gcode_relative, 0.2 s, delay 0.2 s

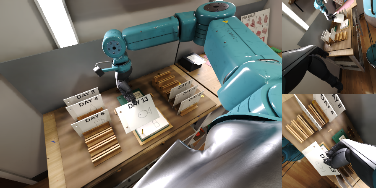R 369 -246 998, -75 -1 -66, 66 -14 -74, 0, tips 17 42 123, 22 55 125, 5 54 124. L 361 330 1055, 0 0 -100, -49 87 0, 96, tips 15 12 123, 21 -106 124, 4 -106 125. Base. Head -42 48. Camera 117 -54 1389, 50 -45 -74, -67 -74 0

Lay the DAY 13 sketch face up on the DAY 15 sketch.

T1 G91 G1 X1.2 Y-19.3 Z-24.9 A2.7 B11.3 C0.4 S0.0
